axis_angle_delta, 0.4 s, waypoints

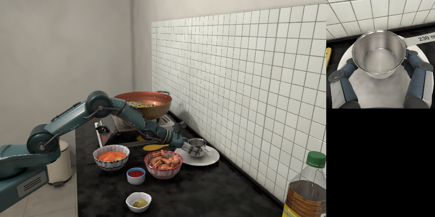R 541 -563 46, 51 -75 -42, -83 -56 0, 68, tips 0 -43 122, 10 40 123, -10 38 123. Camera -404 -855 536, 86 41 -30, 43 -90 0

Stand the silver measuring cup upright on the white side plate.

position: 0.0 0.1 -0.3; rotation: 0.12 0.11 -0.99 0.5; gripper: 5.3; thumb: 0.0 2.5 -0.3; index: 0.0 -2.0 -0.3; middle: 0.0 -2.0 -0.3
